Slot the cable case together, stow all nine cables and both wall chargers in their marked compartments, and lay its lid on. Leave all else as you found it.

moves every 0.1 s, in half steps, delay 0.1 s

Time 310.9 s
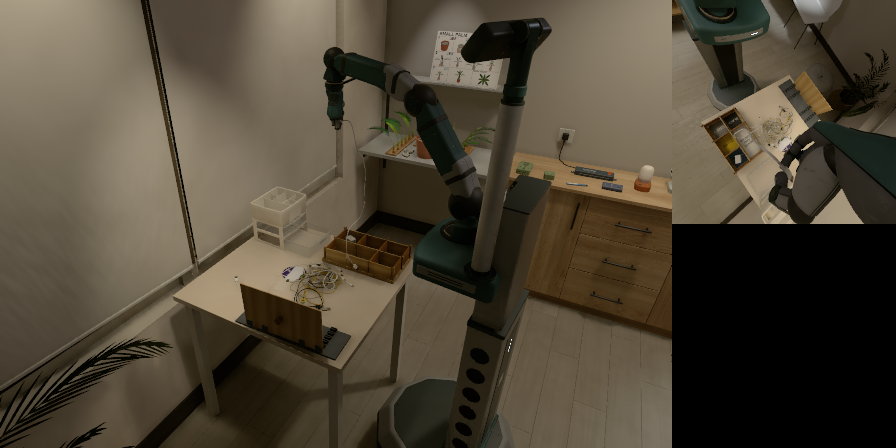C530 R504627663520579558470561426000t517535606i519555608m506544563e565586595

R447572552501578503500
R468580546499588502500
R493582535499590502500
R507552520501560503500
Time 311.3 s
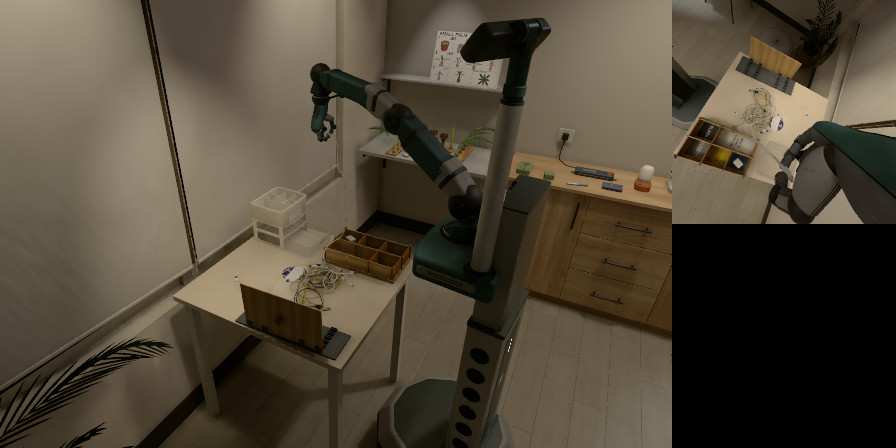C530 R496645672551580532430560460000t517535606i519555608m506544563e551607610

R506518506502524501500
R501500498502504501500
R498500499
hold
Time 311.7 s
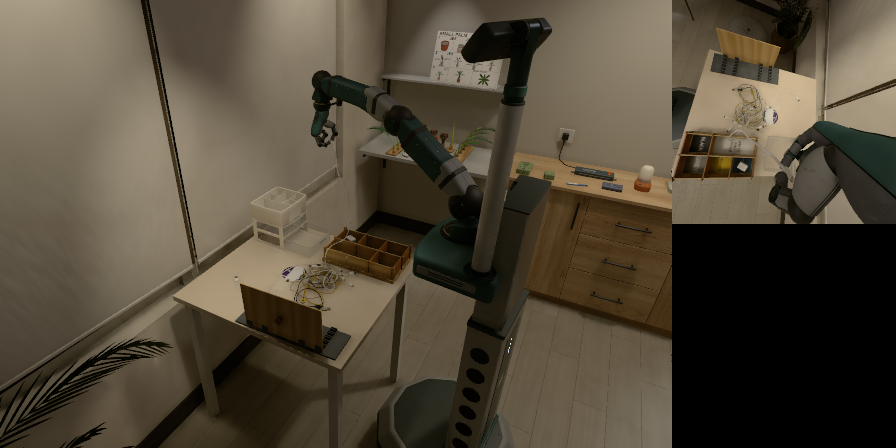C530 R497648673553581527426559468000t517535606i519555608m506544563e551606610

hold
R505504499500504500500
R525528496499534502500
R551552495499564502500
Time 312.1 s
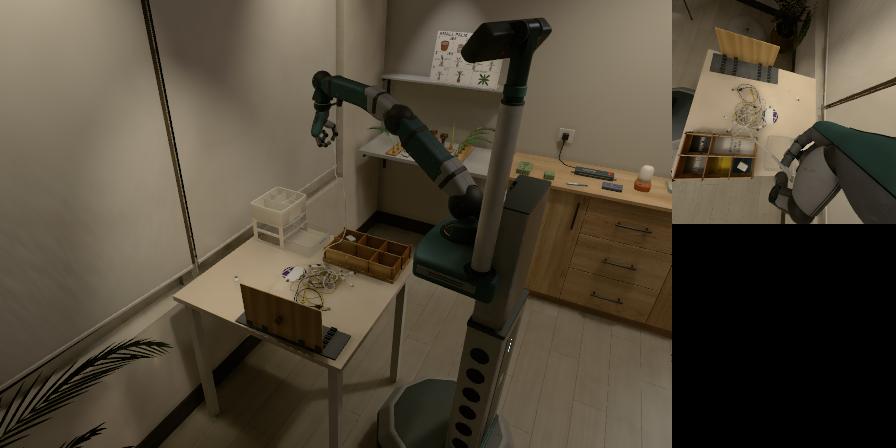C530 R499650672555581522423559475000t517535606i519555608m506544563e554603609

R571564490499580502500
R577566487499582502500
R577564482499580502500
R578562481499578502500
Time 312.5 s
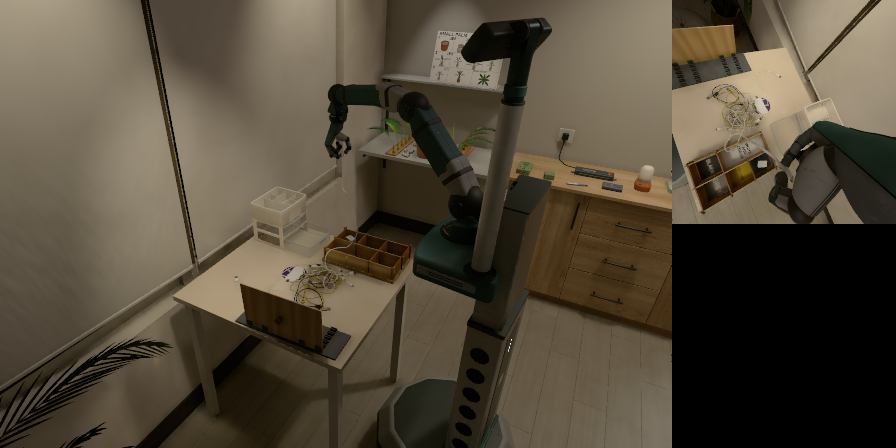C530 R512662669558581492420558515000t517535606i519555608m506544563e562594606

R579560479499578502500
R580560477499578502500
R581560476499580502500
R576562477499580502500
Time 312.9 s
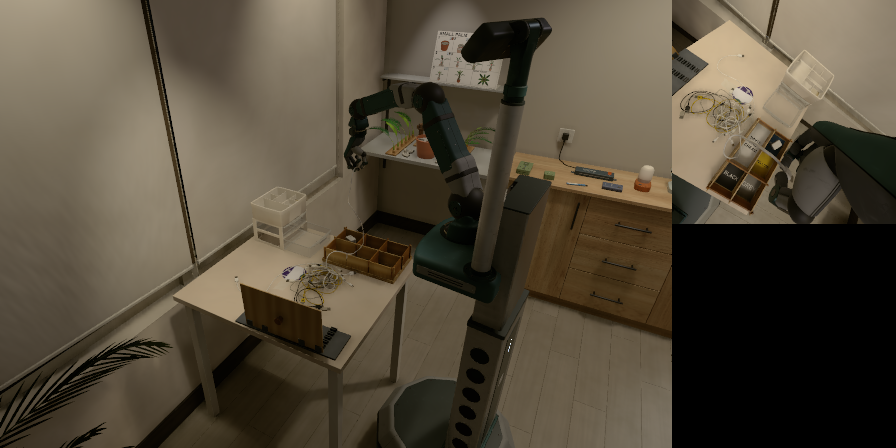C530 R528675664543582462439558555000t517535606i519555608m506544563e572586602

R544570491499584502500
R508578509499586502500
R477584524499586502500
R462584529499584502500
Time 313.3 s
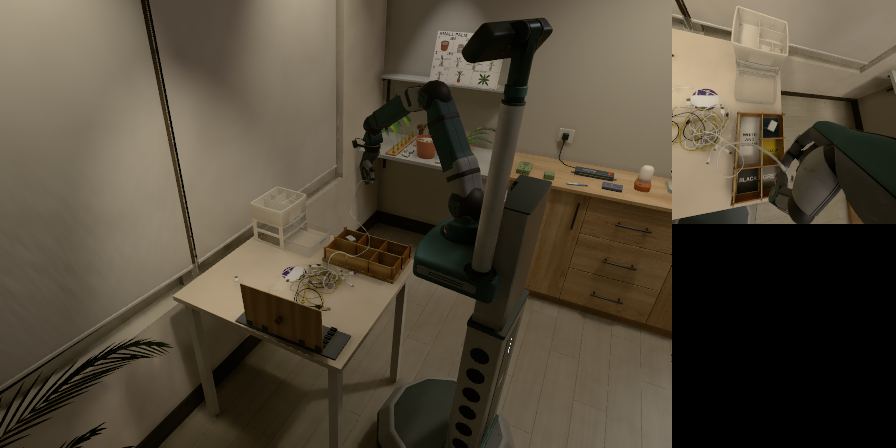C530 R533692663508581442487558580000t517535606i519555608m506544563e575587605

R454582527501582503500
R449582524501580503500
R445582519501578503500
R445580514501578503500
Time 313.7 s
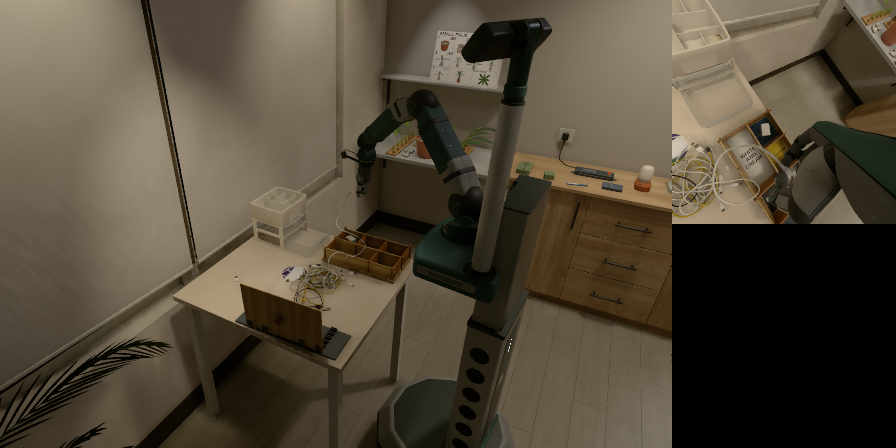C530 R521709668475581447531559574000t517535606i519555608m506544563e568596613

R450584503501580503500
R458588492500584504500
R474592480500588504500
R493596473498592503500
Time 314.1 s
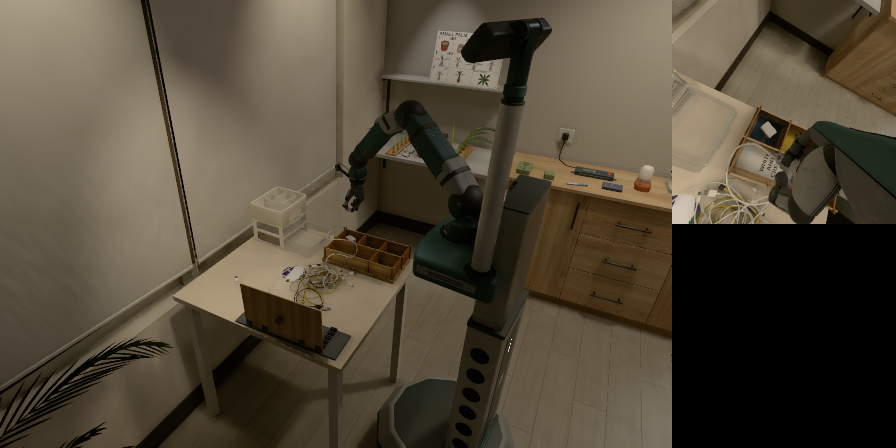C530 R512727668448580470566560544000t517535606i519555608m506544563e560606617

R508596466498594503500
R517596466497594501500
R519590472487588490500
R519584479477580475500
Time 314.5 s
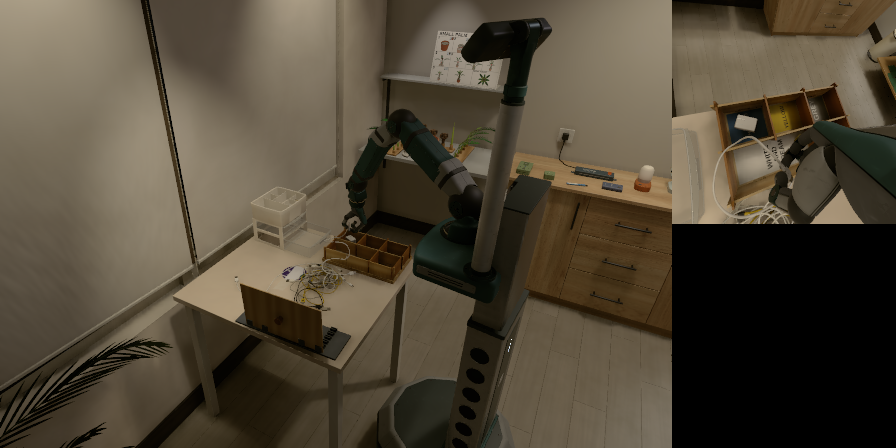C530 R514744663439579502579561499000t517535606i519555608m506544563e556612619

R515570490462560457500
R512556495449542445500
R508554498454538443500
R505562499471544446500
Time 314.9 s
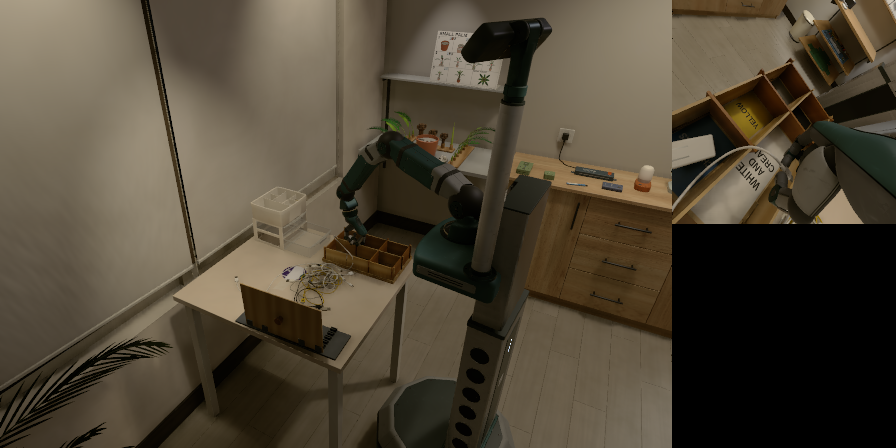C530 R518760661473596496584521449000t517535606i519555608m506544563e547641626

R504572498487534462500
R502576497497516482500
R501556498
R502526501
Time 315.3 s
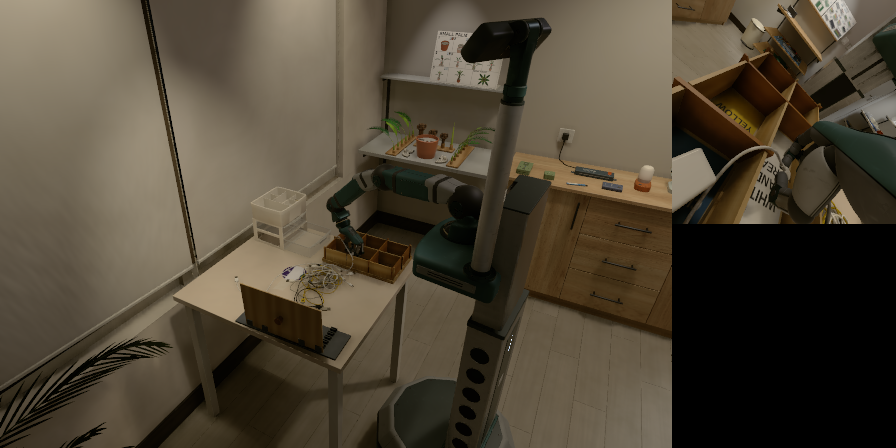C530 R519773660490599493577504436000t517535606i519555608m506544563e546663626

hold
hold
R500500500
Rt500505501i500499501
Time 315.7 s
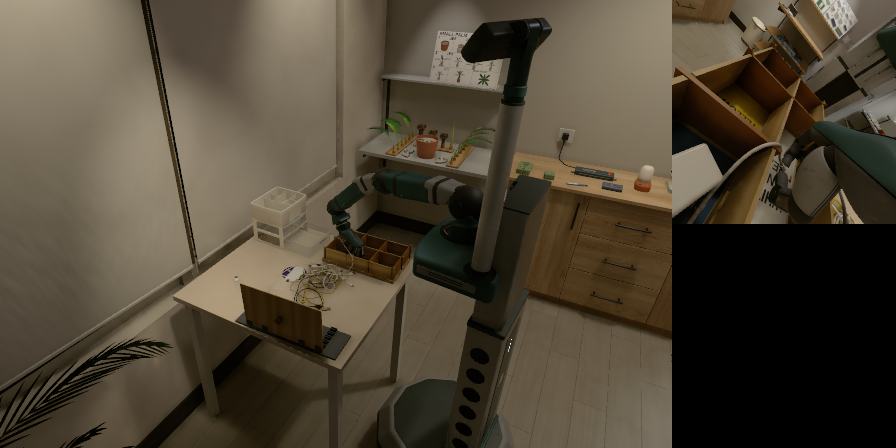C530 R519775660489599493577504436000t517535606i519555608m506544563e546666626

Rt499503503i499505503
Ri499505503
Ri500506503
Rt500502501i501506502
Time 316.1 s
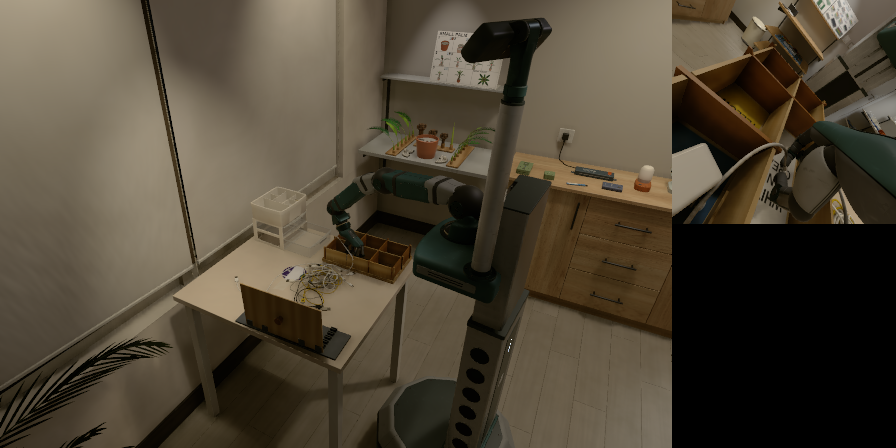C530 R519775660489599493577504436001t516537610i518562612m506544563e546666626

Ri501506502
Rt499501501i501505502
Ri501498501
Rt500500501i501497501
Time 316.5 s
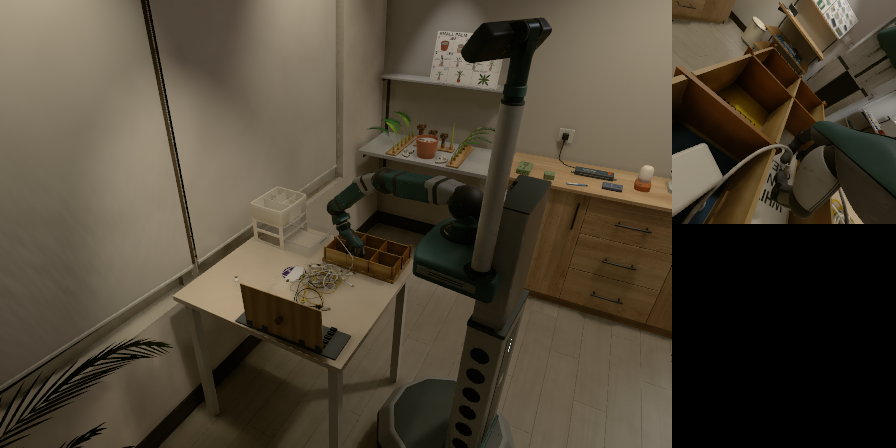C530 R519775660489599493577504436003t516538611i520568614m506544563e546666626

Ri501497501
Ri500497501
Ri500497501
Ri500497501
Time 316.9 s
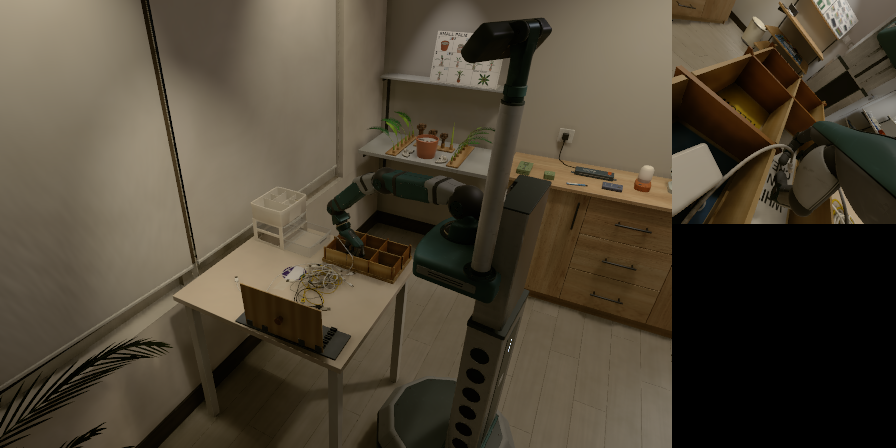C530 R519775660489599493577504436001t516538611i520563615m506544563e546666626

hold
Ri501500501
R500498500
R500492500i500501502
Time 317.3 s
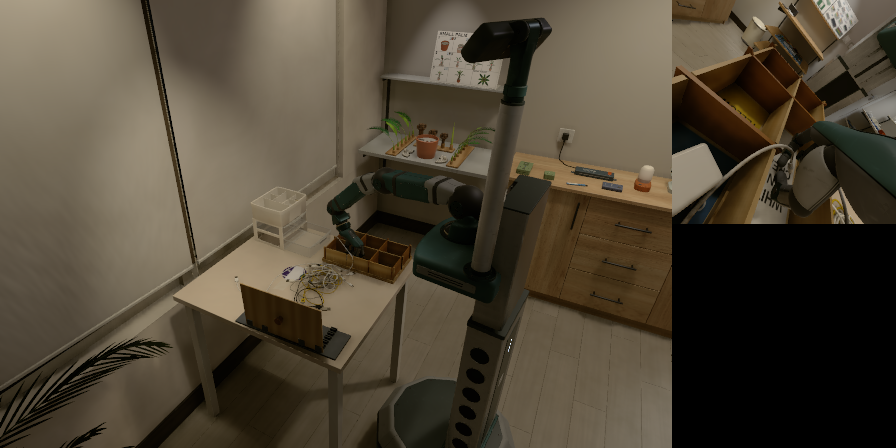C530 R519775660489599493577504436000t516538611i521562617m506544563e546666626

R500484500
R500472500i500502502
R499460502i500502502
R499446502i500502502
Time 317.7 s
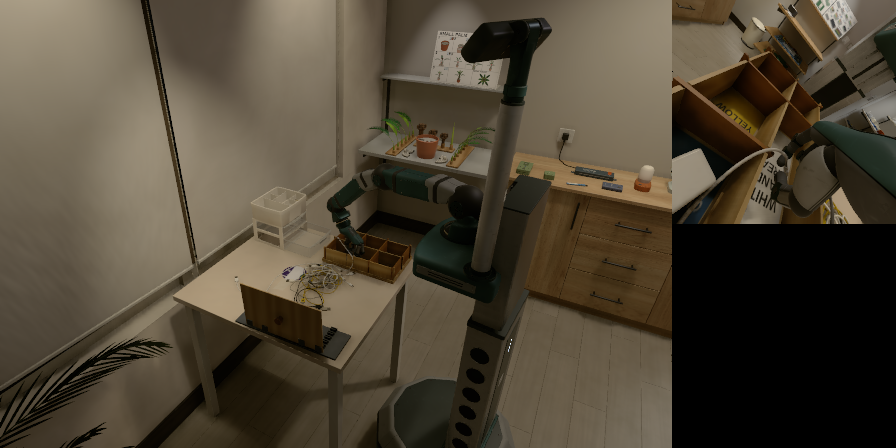C530 R519769660489599494577504436001t516538611i521564619m506544563e546660626

R500434500i500502502
R500422500i500503502
R500416500
R500412500i500503501
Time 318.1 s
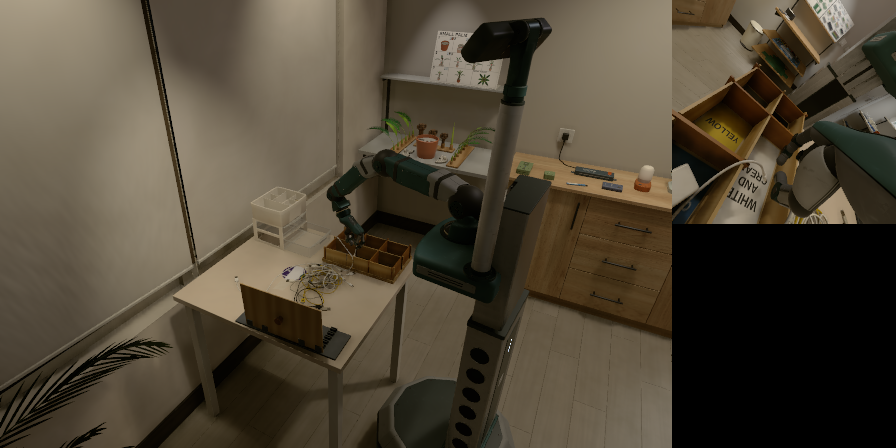C530 R519754661489599494577505436003t516538611i521567622m506544563e546645626

R503416502497492505500i500503501
R510426506492474521500
R521444512490452538500i500502501
R525468517488434549500i500502501
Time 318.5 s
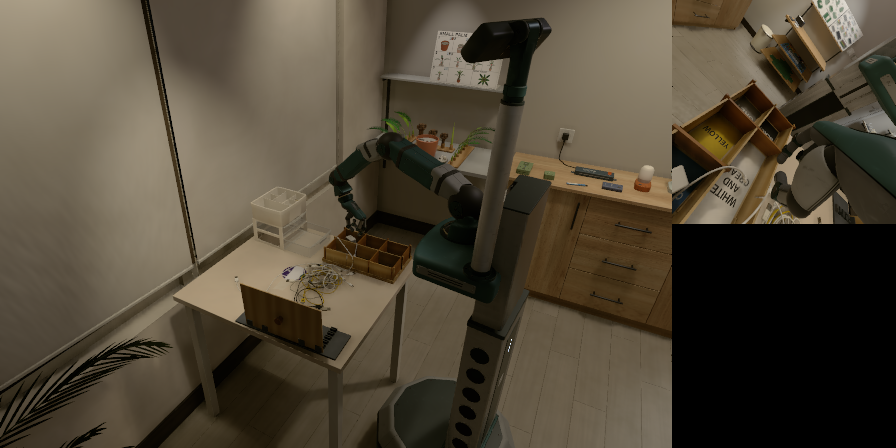C530 R521739661476596487586514450004t516538611i521570623m506544563e551629625

R527486521489420554500
R526494520494412554500i500502501
R524496519498410552500i500502501
R521494519501408547500i500502501
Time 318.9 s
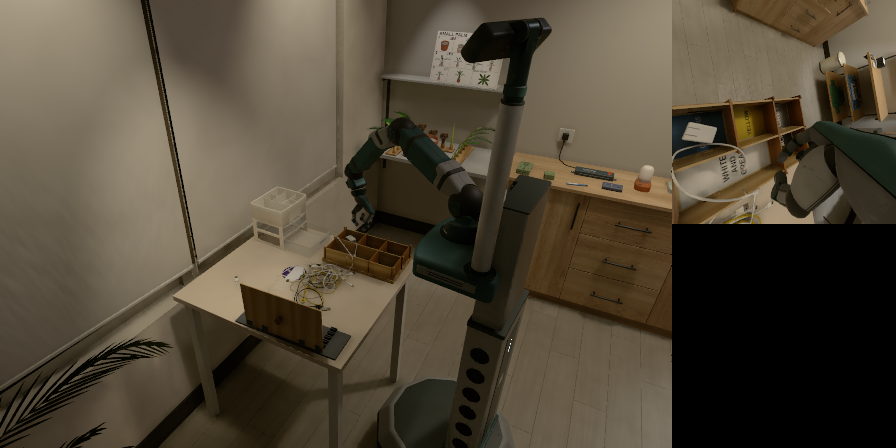C530 R525737664458584464590543496005t516538611i521573624m506544563e557621626

R518494520504406541500i500502501
R517494519508402537500
R517494515511402532500
R514492515513400529500
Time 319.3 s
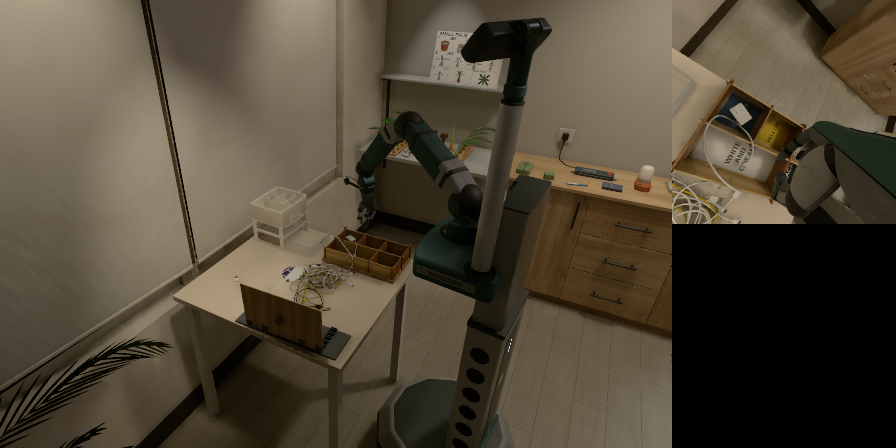C530 R530735668472574439552565556006t516538611i521575625m506544563e564615627

R514492515516400523500
R514492513518400520500
R513490510521400515500
R514490508522398510500
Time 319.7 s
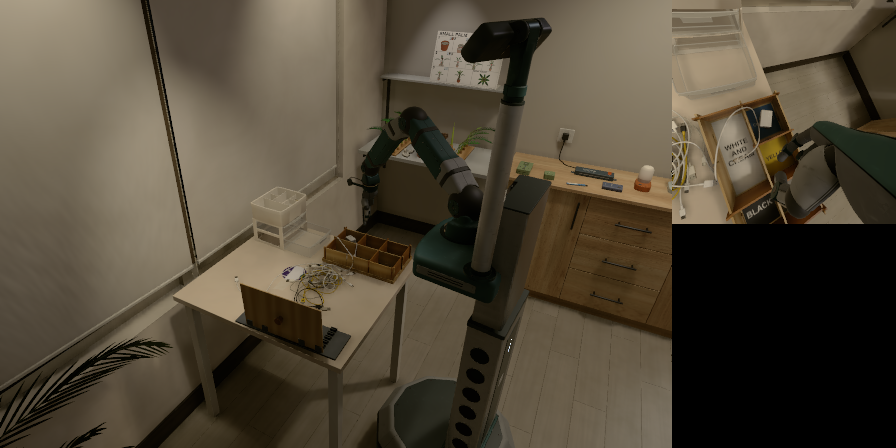C530 R534734671506580441491560580006t516538611i521575625m506544563e567610625

R510492506520414505500
R507496504512450503500
hold
hold
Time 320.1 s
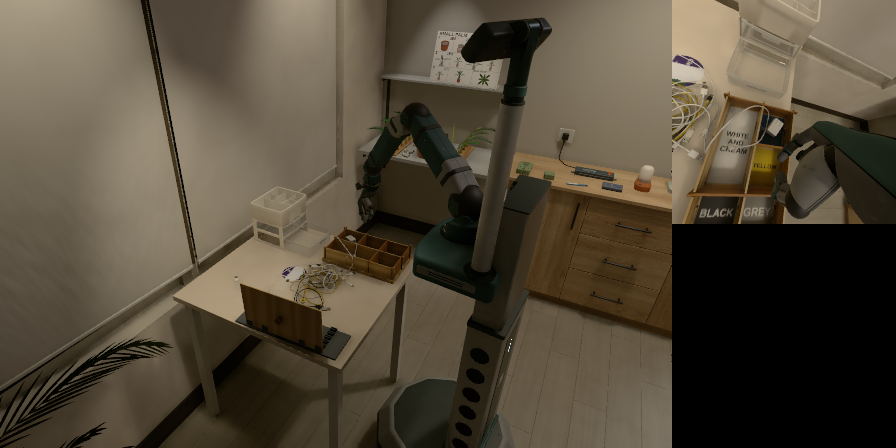C530 R536733672525586455458551575006t516538611i521575625m506544563e567608624

hold
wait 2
R499500497
hold
R499500497
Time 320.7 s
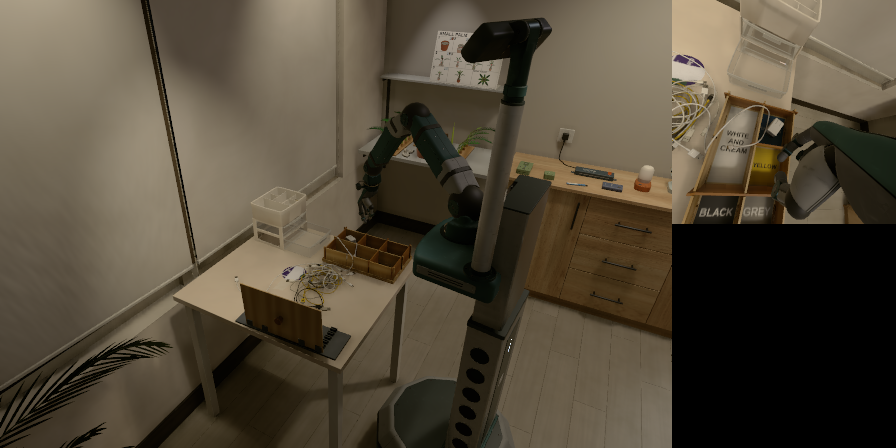C530 R536733672525586455459551575006t516538611i521575625m506544563e567607623

hold
hold
R483530469512492507500t500496499i498498497m500499508
R466560436524482514500t500488496i496493483
R456576417529476517500
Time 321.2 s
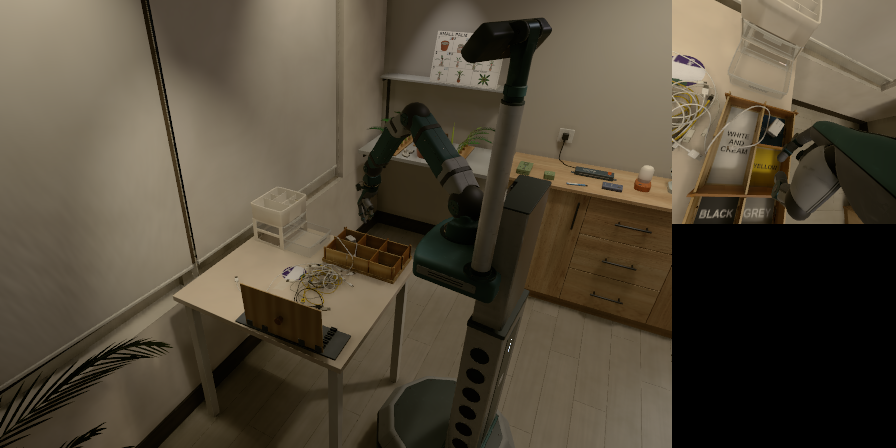C530 R535735670524587458456549576006t516537611i521574625m506543565e566607623

R456576417531476518500i498500491m500501505
R458578418530476520500i500501496
R458576418529476522500t500499499i500500498
R456578417529476522500t501499499m500500501
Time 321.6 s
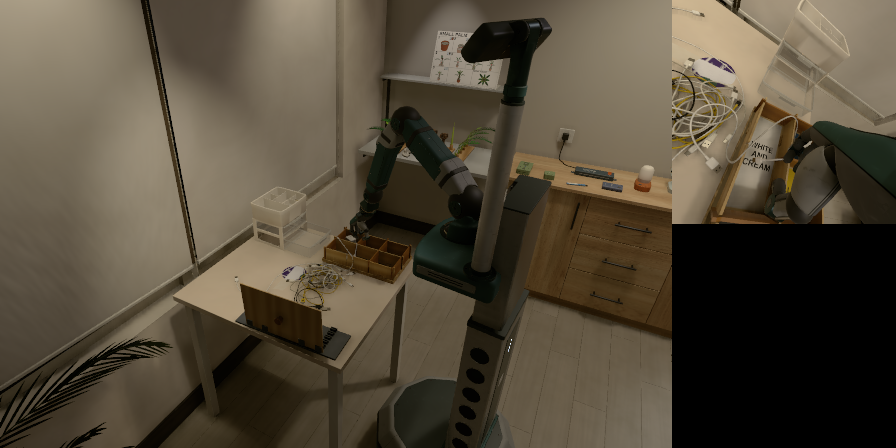C530 R526751655518597481439526575015t516527607i517569609m506544573e557611619

R457578419526476522500
R467578437519482518500
R478578457512488512500
R488570477506494506500
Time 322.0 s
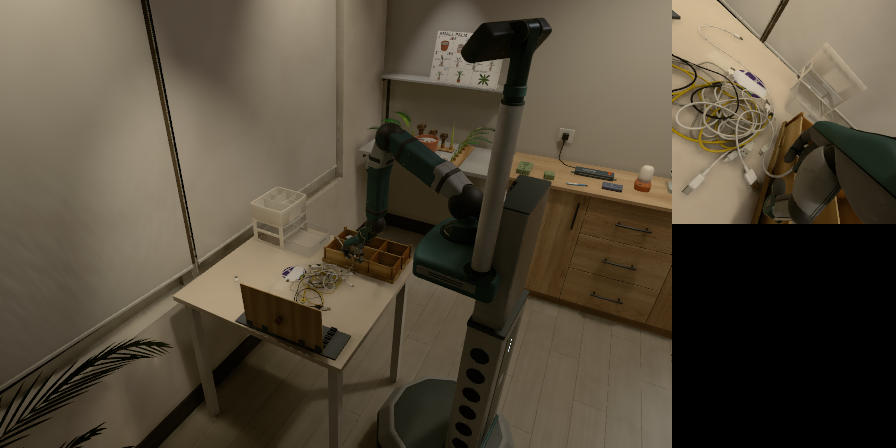C530 R518766641506600500425504567015t517526606i517568608m506544574e545625618

R494558490502498504500
R499544497
R500534500
R500518500
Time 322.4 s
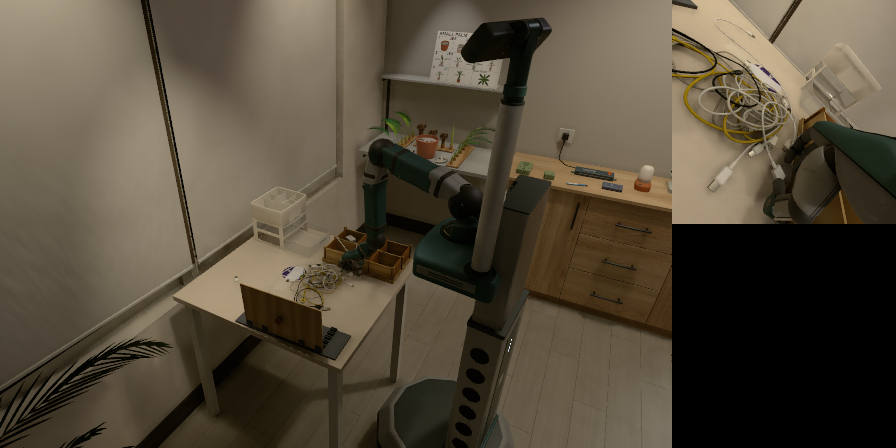C530 R517779638503600503424500565015t517526606i517568608m506544574e541638619

hold
hold
Rt500505500i500495500
hold
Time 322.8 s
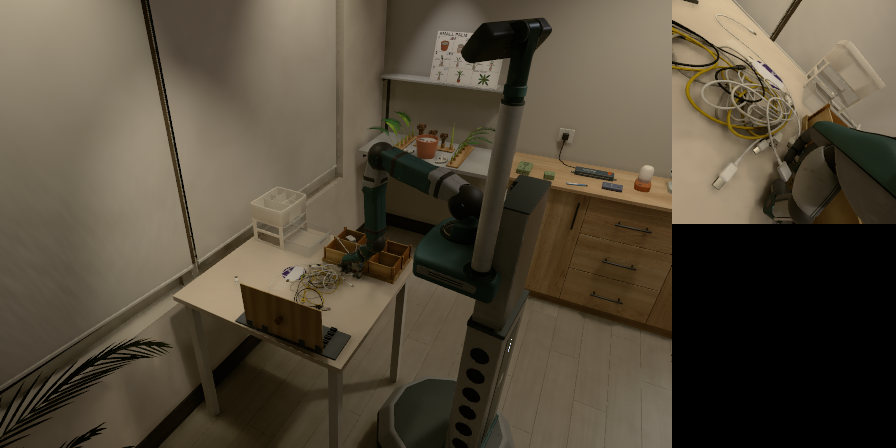C530 R517781638503600503424500565015t517526606i517568607m506544574e541640620

hold
Ri500495500
Rt500501500
Rt500502500i500495500
